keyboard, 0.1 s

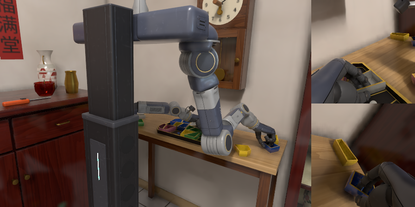R 555 428 968, 23 97 1, 97 -23 4, 6, tips 15 36 125, 24 57 126, 6 57 125, -10 40 66, -21 39 59. L 296 425 1120, 45 86 -23, -77 25 -58, 0, tips 15 -39 124, 24 -54 125, 6 -54 125, -11 -43 56, -22 -42 51. Base. Camera 452, 0 22 97, 100 -1 0

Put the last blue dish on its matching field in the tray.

R> x6 thumb 0 3 0 index 0 -4 0 middle 0 -3 0 L> z3 thumb 0 1 0 index 0 -1 0 middle 0 -1 0
